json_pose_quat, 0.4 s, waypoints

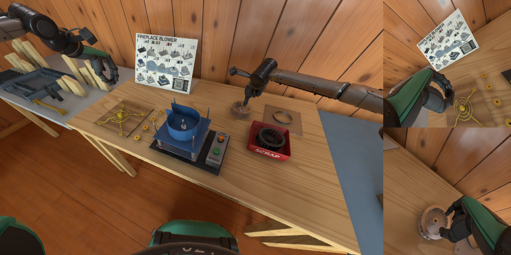R 677 -224 86, 0 0 -100, 94 -35 0, 19, tips 15 23 124, 15 71 126, 7 43 74, -10 40 66, -21 39 59. L 585 352 230, 2 1 -100, -99 11 -2, 17, tips 15 -30 124, 24 -62 125, 6 -62 125, -10 -43 56, -22 -42 51. Base. Head 4 41. Camera 143 6 480, 65 5 -75, 7 -100 -1
{"right": {"position": [0.677, -0.224, 0.086], "rotation": [0.001, -0.823, -0.569, 0.002], "gripper": 0.019, "thumb": [0.015, 0.023, 0.124], "index": [0.015, 0.071, 0.126], "middle": [0.007, 0.043, 0.074], "ring": [-0.010, 0.040, 0.066], "little": [-0.021, 0.039, 0.059]}, "left": {"position": [0.585, 0.352, 0.230], "rotation": [0.009, -0.666, 0.746, -0.004], "gripper": 0.017, "thumb": [0.015, -0.030, 0.124], "index": [0.024, -0.062, 0.125], "middle": [0.006, -0.062, 0.125], "ring": [-0.010, -0.043, 0.056], "little": [-0.022, -0.042, 0.051]}, "base": [0.000, 0.000, 0.000], "head": [0.070, 0.717]}

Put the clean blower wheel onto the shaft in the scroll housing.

{"right": {"position": [0.688, -0.220, 0.030], "rotation": [-0.004, -0.820, -0.572, 0.002], "thumb": [0.015, 0.022, 0.124], "index": [0.015, 0.070, 0.126], "ring": [-0.010, 0.040, 0.065]}, "left": {"gripper": 0.002, "thumb": [0.017, -0.048, 0.119], "index": [0.021, -0.051, 0.121], "middle": [0.006, -0.056, 0.123], "ring": [-0.011, -0.042, 0.056]}}
